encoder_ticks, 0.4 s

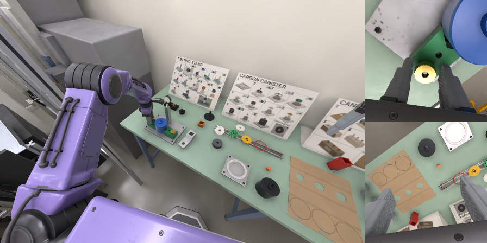R joints 170 69 49 112 64 151 -162, 352 -330 417, 0 0 -100, 64 77 0, 94. L joints 124 6 -10 77 21 -54 104, 581 345 69, 0 0 -100, -97 -25 0, 39. Torso joints 817. Base. Camera 126 19 650, 63 16 -76, 24 -97 0
3979,2830,2611,3319,2774,3770,208,94,3453,2116,1939,2926,2286,1433,3234,39,817,0,0,2048

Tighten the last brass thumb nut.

3981,2831,2610,3320,2773,3771,207,94,3459,2123,1947,2932,2270,1439,3193,19,817,0,0,2048
